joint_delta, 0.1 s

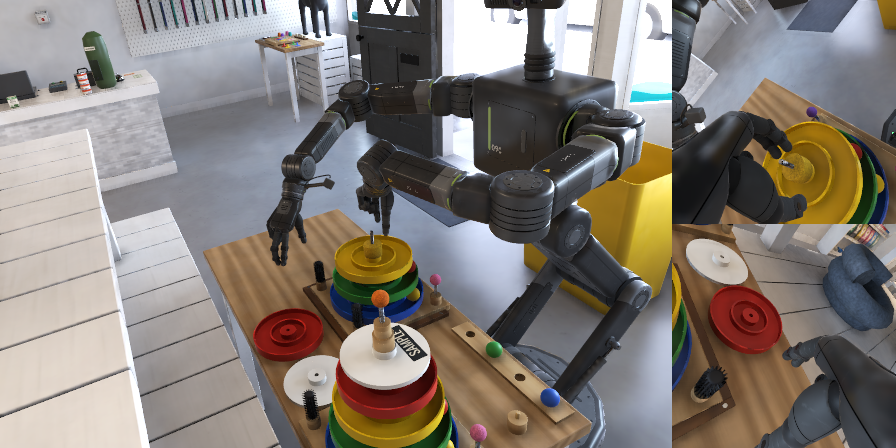R joints 88 54 -105 85 94 -34 -8, 560 -273 132, 0 0 -100, 81 59 0, 96, tips 15 -11 123, 24 105 125, 6 105 126, -10 40 66, -21 39 60. L joints 90 20 -87 95 111 -62 -41, 390 -67 253, 1 0 -100, 34 94 0, 49, tips 15 -14 125, 24 -79 126, 6 -79 125, -10 -40 65, -22 -39 58. Torso joints 290. Base. Camera 890 880 845, -33 -81 -48, -90 42 -10

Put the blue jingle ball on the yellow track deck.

R499500500499501500499500t500499500i500499500m500500500r500500499l500500499 L477599502577510481444501t501500500i500500500m500500500r500500501l501500501 B500500500
